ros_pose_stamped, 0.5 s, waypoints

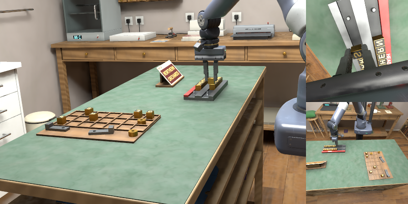R 481 -299 928, 0 -6 -100, 100 9 0, 23. Base. Camera 13 1096 1243, 45 -86 -26, -89 -45 -6
pose: {position: {x: 0.4806, y: -0.2987, z: 0.9279}, orientation: {x: 0.676, y: 0.737, z: -0.021, w: 0.021}}
gripper: {position: 0.0230}
base: {forward: 0.0000, left: 0.0000, turn_left: 0.000}

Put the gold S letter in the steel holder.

pose: {position: {x: 0.4821, y: -0.2992, z: 0.9142}, orientation: {x: 0.679, y: 0.734, z: -0.021, w: 0.021}}
gripper: {position: 0.0000}
base: {forward: -0.0001, left: 0.0001, turn_left: 0.000}
